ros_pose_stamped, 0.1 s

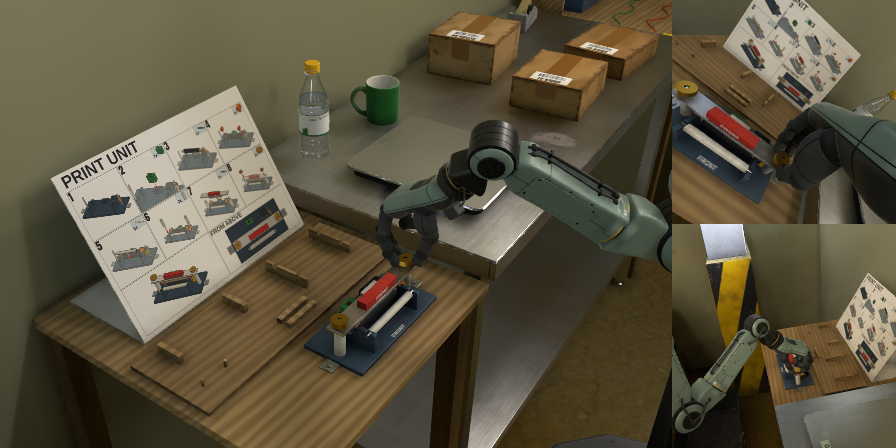R 485 -158 43, 1 0 -100, 70 -72 1, 17, tips 12 39 148, 32 72 149, 9 77 150, -13 50 71. Base. Camera 815 839 813, -17 -81 -56, -98 22 -2
pose: {position: {x: 0.4855, y: -0.1584, z: 0.0432}, orientation: {x: 0.926, y: 0.377, z: 0.003, w: 0.003}}
gripper: {position: 0.0165}
thumb: {thumb_x: 0.0122, thumb_y: 0.0389, thumb_z: 0.1477}
index: {index_x: 0.0319, index_y: 0.0721, index_z: 0.1490}
middle: {middle_x: 0.0086, middle_y: 0.0770, middle_z: 0.1501}
ring: {ring_x: -0.0133, ring_y: 0.0495, ring_z: 0.0713}
base: {forward: 0.0000, left: 0.0000, turn_left: 0.000}

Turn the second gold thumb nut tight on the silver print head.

pose: {position: {x: 0.4851, y: -0.1594, z: 0.0431}, orientation: {x: 0.973, y: 0.232, z: -0.001, w: 0.001}}
gripper: {position: 0.0000}
thumb: {thumb_x: 0.0262, thumb_y: 0.0649, thumb_z: 0.1387}
index: {index_x: 0.0289, index_y: 0.0621, index_z: 0.1460}
middle: {middle_x: 0.0072, middle_y: 0.0600, middle_z: 0.1439}
ring: {ring_x: -0.0133, ring_y: 0.0505, ring_z: 0.0683}
base: {forward: 0.0001, left: 0.0000, turn_left: -0.001}
